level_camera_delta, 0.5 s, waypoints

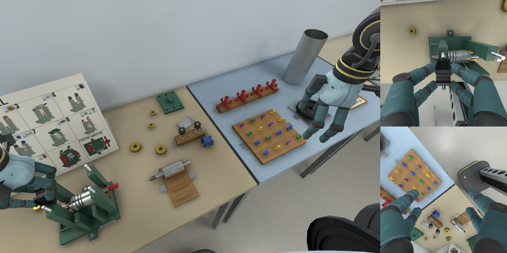R 305 355 304, 0 100 0, -24 0 -97, 83, tips 19 -50 131, 19 50 131, -19 49 131, -19 -50 131. L -348 436 152, 3 100 -2, 90 -2 43, 19, tips 19 17 130, 19 -19 131, -19 -18 130, -19 18 130. Base. Camera 1485, 0 78 62, 100 0 0

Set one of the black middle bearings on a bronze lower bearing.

R499500501500500500501t500500500i500500500m500500500r500500500 L502505500502500505485t500470483i500547461m500546462r500455464 B500500500
